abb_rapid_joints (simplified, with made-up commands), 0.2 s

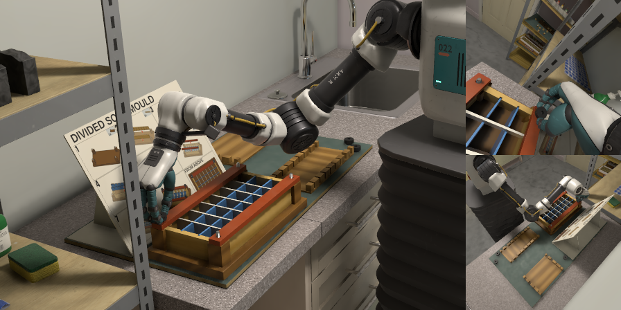R joints 20 35 99 41 -80 -4, 522 -392 110, 0 1 -100, 98 18 1, 17, tips 10 29 124, 24 60 125, 6 62 125, -10 41 57, -21 41 52. Torso joints 451. Base. Camera 1320 733 815, -61 -69 -39, -73 68 -6
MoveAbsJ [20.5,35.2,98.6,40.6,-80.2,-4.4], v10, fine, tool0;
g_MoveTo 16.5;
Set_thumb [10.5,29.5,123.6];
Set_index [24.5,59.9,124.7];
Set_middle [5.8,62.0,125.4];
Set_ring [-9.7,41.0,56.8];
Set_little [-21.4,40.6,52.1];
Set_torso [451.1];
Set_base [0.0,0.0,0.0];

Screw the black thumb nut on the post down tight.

MoveAbsJ [20.3,35.0,98.4,39.7,-80.2,-4.0], v20, fine, tool0;
g_MoveTo 1.7;
Set_thumb [19.4,50.5,117.6];
Set_index [21.9,50.8,121.3];
Set_middle [5.4,49.5,120.3];
Set_ring [-10.2,42.5,56.0];
Set_little [-21.2,41.1,51.7];
